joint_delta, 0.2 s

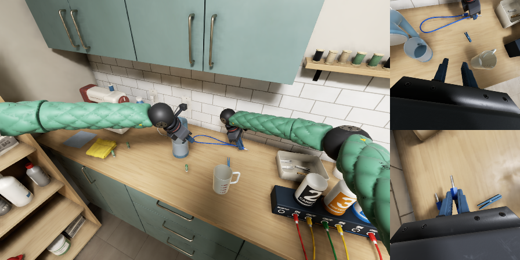R joints 76 23 -97 68 -108 101 160, 892 -184 70, -18 -46 -87, -93 37 -1, 13. L joints 86 51 -96 124 -118 54 36, 716 98 263, 41 -40 -82, -70 -71 -1, 32. Torso joints 894. Base. Head 6 38. Camera 153 13 755, 78 8 -62, 10 -99 0

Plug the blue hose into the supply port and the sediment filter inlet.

R509551501571500501497487 L496447492438526479452500 B500500500 E499500
